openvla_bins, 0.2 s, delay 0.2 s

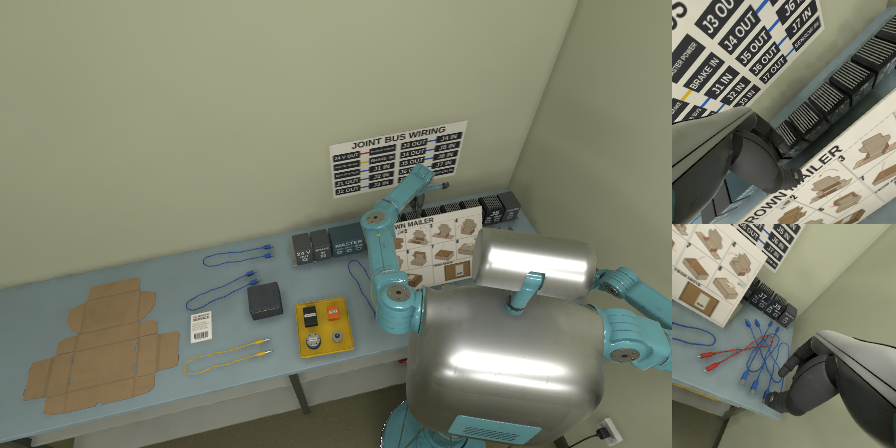R 780 204 1381, 1 63 78, 1 -78 63, 16, tips 15 25 125, 15 69 126, 6 43 75. L 301 -45 1574, 12 85 51, 17 49 -86, 16, tips 15 -25 124, 16 -69 125, 6 -44 74. Base. Camera 1492, -5 -63 -78

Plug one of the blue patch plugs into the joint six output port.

128 128 128 128 128 128 41 128 128 128 128 128 128 128 128 128 130 139 132 128 128 128 43 128 128 128 128 128 128 128 128 128 128 128 128
